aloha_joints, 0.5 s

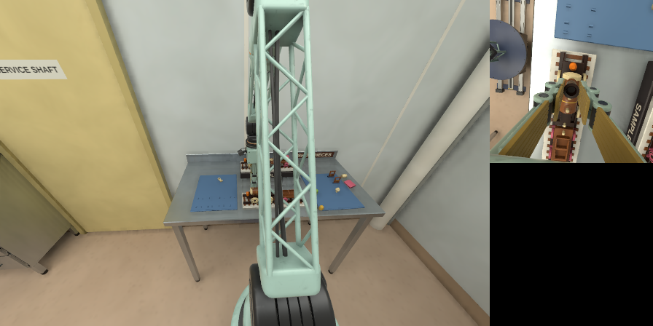R joints 51 30 125 0 26 -90, 408 -474 1070, 0 0 -100, 62 -78 0, 26. Torso joints 244. Base. Camera 31 138 1691, 48 -67 -57, -81 -58 0
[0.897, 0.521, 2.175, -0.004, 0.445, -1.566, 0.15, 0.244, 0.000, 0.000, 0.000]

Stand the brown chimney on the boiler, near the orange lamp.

[0.897, 0.543, 2.181, -0.005, 0.416, -1.565, 0.13, 0.244, 0.000, 0.000, 0.000]
